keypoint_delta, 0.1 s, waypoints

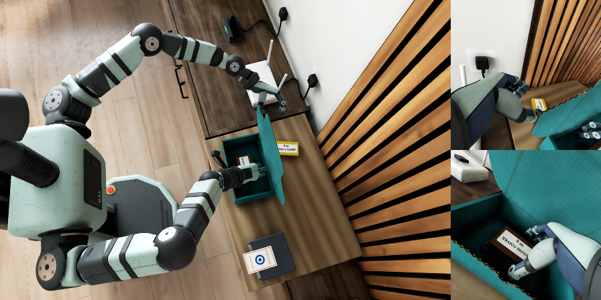R 77 1090 311, -2 97 26, 98 -4 21, 81, tips 13 -10 103, 17 89 104, 4 90 105, -10 90 102. L 163 1002 482, 19 50 -84, -97 -1 -23, 45, tips 12 -11 104, 18 -68 105, 3 -68 105, -10 -69 102. Base. Camera 1135, 0 94 33, 100 0 0

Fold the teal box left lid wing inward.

R491477506530510497528487496t500500500i501499501m500500500r500499500 L500501501t500500500i500500500m500500500r500499500 B500499500
